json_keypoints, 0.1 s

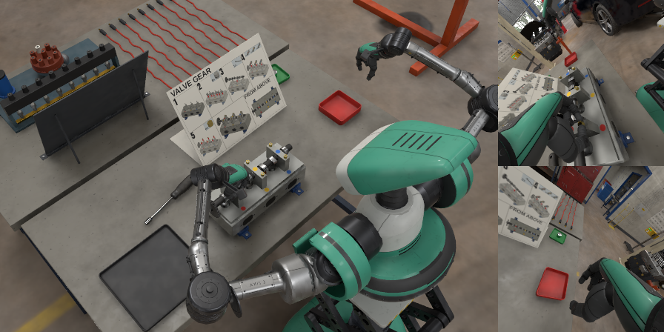R 472 -401 251, -1 0 -100, 97 -26 -1, 22, tips 15 21 124, 16 72 125, 6 44 74, -10 40 66, -21 39 60. L 426 189 156, -1 0 -100, -23 97 0, 0, tips 18 -35 106, 19 -55 108, 6 -44 69, -9 -40 62, -21 -39 56. Base. Camera -257 697 1404, 47 -38 -80, -65 -76 -2
{"right": {"points": [473.1, -400.6, 371.1, 451.8, -395.2, 251.2, 492.7, -406.0, 250.9], "thumb": [15.2, 20.7, 124.3], "index": [15.6, 72.3, 125.1], "middle": [6.1, 43.7, 74.0], "ring": [-9.6, 39.8, 66.3], "little": [-20.8, 39.0, 60.0]}, "left": {"points": [427.1, 189.5, 276.2, 423.2, 198.9, 156.2, 427.9, 179.4, 156.2], "thumb": [17.7, -34.5, 106.0], "index": [18.6, -55.4, 107.7], "middle": [6.4, -43.8, 69.3], "ring": [-9.5, -40.2, 61.6], "little": [-20.6, -39.2, 55.9]}, "base": [0.0, 0.0, 0.000]}

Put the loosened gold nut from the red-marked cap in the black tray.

{"right": {"points": [472.5, -400.2, 371.4, 451.3, -394.9, 251.6, 492.2, -405.7, 251.3], "thumb": [15.2, 20.8, 124.3], "index": [15.6, 72.5, 125.1], "ring": [-9.7, 39.7, 66.2], "little": [-20.6, 39.1, 60.1]}, "left": {"points": [426.3, 190.9, 277.0, 419.5, 198.3, 157.0, 430.9, 181.9, 157.0], "thumb": [17.9, -40.4, 103.8], "index": [19.6, -48.5, 104.4], "middle": [6.4, -43.8, 66.3], "ring": [-9.5, -40.2, 59.8], "little": [-20.3, -39.7, 54.6]}, "base": [0.1, -0.1, 0.000]}
